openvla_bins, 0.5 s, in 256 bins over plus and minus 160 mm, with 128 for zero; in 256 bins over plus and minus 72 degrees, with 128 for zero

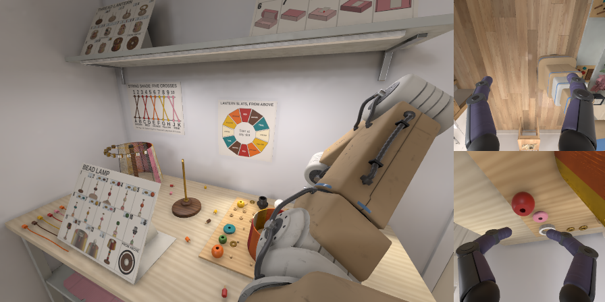R 342 276 620, 38 70 60, -67 -25 70, 56, tips 0 -37 136, 0 36 136. L -514 371 -172, 0 95 32, 36 -30 88, 126, tips 0 75 146, 0 -74 147. Base. Head -69 19. Camera 549, 0 -95 -33

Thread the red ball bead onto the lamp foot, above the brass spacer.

132 159 130 128 132 129 114 128 128 128 128 128 128 128 128 128 128 128 128 255 128 128 128 128 128 128 128 128 128 128 128
